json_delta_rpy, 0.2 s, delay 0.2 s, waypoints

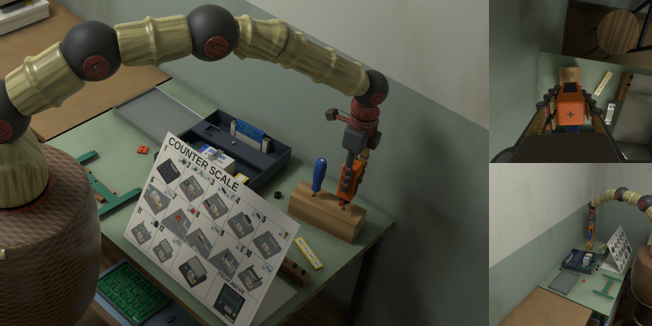R 512 -643 175, 0 -1 -100, -98 18 0, 41. Base. Camera -845 -790 1367, 72 22 -66, 36 -93 8

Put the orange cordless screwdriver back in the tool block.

{"arm": {"position": {"x": 0.1, "y": -0.3, "z": -0.8}, "rotation": {"roll": 0.1, "pitch": -0.1, "yaw": 0.0}, "grip": 0.23}, "base": {"forward": 0.7, "left": 0.7, "turn_left": 0.0}}
